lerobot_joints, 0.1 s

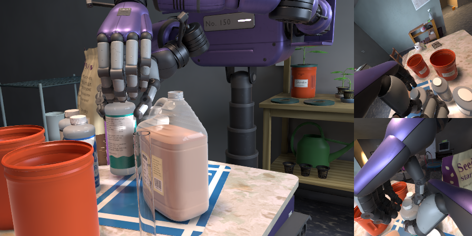R joints 87 -2 -89 79 26 -103 159, 927 104 228, 68 27 -68, 37 -93 0, 72, tips 26 33 218, 36 132 219, 7 131 219, -22 125 213, -48 129 191. L joints 97 13 -81 74 53 -100 91, 938 105 281, 0 -3 -100, -81 -58 1, 51, tips 27 -44 217, 37 -121 220, 7 -120 219, -22 -121 213, -48 -125 191. Torso joints 415. Camera 1529 767 386, -77 -61 -21, -61 79 -4
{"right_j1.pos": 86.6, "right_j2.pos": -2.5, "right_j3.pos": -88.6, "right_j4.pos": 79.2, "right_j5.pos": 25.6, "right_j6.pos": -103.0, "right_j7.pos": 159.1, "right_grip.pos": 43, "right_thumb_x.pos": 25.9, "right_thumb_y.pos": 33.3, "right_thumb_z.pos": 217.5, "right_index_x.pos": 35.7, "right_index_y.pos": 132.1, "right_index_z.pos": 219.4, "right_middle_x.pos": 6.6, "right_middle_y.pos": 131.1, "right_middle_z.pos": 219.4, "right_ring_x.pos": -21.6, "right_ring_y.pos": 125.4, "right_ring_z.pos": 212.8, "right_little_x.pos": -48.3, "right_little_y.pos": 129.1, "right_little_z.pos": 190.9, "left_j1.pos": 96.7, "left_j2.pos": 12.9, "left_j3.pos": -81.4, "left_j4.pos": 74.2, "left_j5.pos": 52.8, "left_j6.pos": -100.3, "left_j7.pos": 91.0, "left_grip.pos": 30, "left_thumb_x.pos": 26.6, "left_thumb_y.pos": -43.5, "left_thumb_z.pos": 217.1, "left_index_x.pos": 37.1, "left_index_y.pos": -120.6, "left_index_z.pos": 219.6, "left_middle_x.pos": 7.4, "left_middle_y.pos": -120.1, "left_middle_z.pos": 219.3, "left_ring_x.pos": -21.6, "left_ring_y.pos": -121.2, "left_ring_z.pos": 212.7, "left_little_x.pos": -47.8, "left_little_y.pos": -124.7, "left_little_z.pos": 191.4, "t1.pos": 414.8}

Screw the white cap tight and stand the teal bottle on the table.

{"right_j1.pos": 86.6, "right_j2.pos": -2.5, "right_j3.pos": -88.5, "right_j4.pos": 79.5, "right_j5.pos": 25.5, "right_j6.pos": -103.1, "right_j7.pos": 159.2, "right_grip.pos": 34, "right_thumb_x.pos": 30.1, "right_thumb_y.pos": 68.3, "right_thumb_z.pos": 209.6, "right_index_x.pos": 35.6, "right_index_y.pos": 110.8, "right_index_z.pos": 215.4, "right_middle_x.pos": 7.1, "right_middle_y.pos": 119.1, "right_middle_z.pos": 216.3, "right_ring_x.pos": -21.6, "right_ring_y.pos": 125.4, "right_ring_z.pos": 212.9, "right_little_x.pos": -48.3, "right_little_y.pos": 129.2, "right_little_z.pos": 190.9, "left_j1.pos": 97.2, "left_j2.pos": 7.1, "left_j3.pos": -82.0, "left_j4.pos": 66.3, "left_j5.pos": 52.0, "left_j6.pos": -108.1, "left_j7.pos": 99.8, "left_grip.pos": 30, "left_thumb_x.pos": 26.8, "left_thumb_y.pos": -43.6, "left_thumb_z.pos": 217.1, "left_index_x.pos": 37.1, "left_index_y.pos": -120.6, "left_index_z.pos": 219.5, "left_middle_x.pos": 7.4, "left_middle_y.pos": -120.0, "left_middle_z.pos": 219.3, "left_ring_x.pos": -21.5, "left_ring_y.pos": -121.2, "left_ring_z.pos": 212.6, "left_little_x.pos": -47.8, "left_little_y.pos": -124.8, "left_little_z.pos": 191.4, "t1.pos": 415.0}
